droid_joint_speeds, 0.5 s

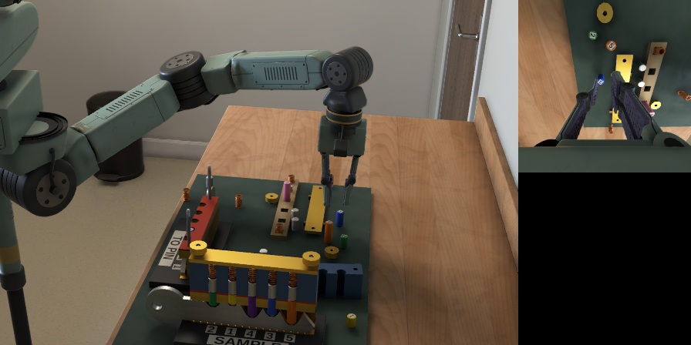R joints -47 108 79 81 73 103 60, 779 35 88, -1 0 -100, -99 15 1, 23. Torso joints 570. Base. Camera 616 -1220 744, 1 90 -44, 100 0 2

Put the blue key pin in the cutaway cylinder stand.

[0.00, -0.03, 0.03, -0.02, 0.03, -0.03, 0.03, 0.81, 0.000, 0.000, 0.000, 0.000]
